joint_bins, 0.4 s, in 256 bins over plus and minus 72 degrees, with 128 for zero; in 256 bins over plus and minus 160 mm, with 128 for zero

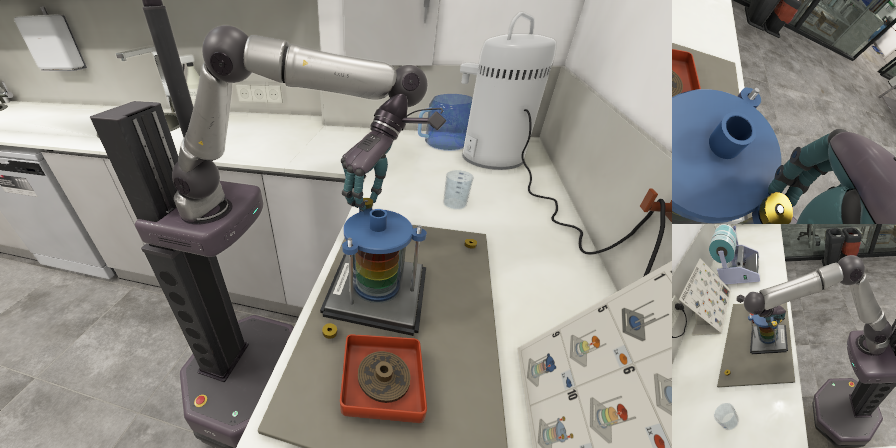R joints 4 33 19 69 -37 107 135, 534 -39 200, -2 -2 -100, -54 -84 3, 21, tips 15 28 124, 24 64 125, 6 64 125, -10 44 56, -22 41 51. Torso joints 725. Base. Camera 689 -626 567, -29 76 -57, 94 33 -5

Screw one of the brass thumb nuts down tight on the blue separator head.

130 118 132 143 118 110 106 86 127 113 131 129 140 130 128 139 130 128 128 129 128 128 128 128 128 128 128
